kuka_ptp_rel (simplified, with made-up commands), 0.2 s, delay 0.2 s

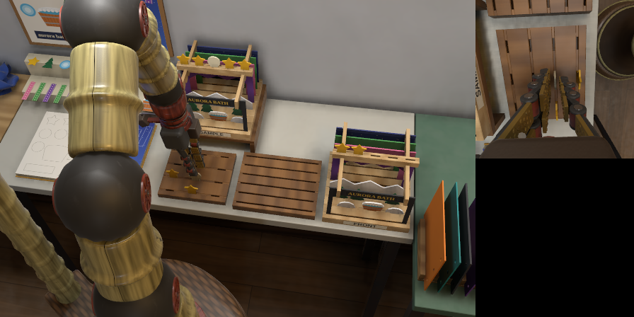R joints -45 10 44 100 -13 28 113, 380 307 74, 6 -9 -99, -83 -55 0, 13. Torso joints 254. Base. Camera -62 -368 1172, 39 45 -81, 70 -71 -6

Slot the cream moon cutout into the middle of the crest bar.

PTP_REL {A1 0.08, A2 0.42, A3 0.44, A4 -0.18, A5 -0.30, A6 -0.93, A7 0.40}
GRIP(0.0)
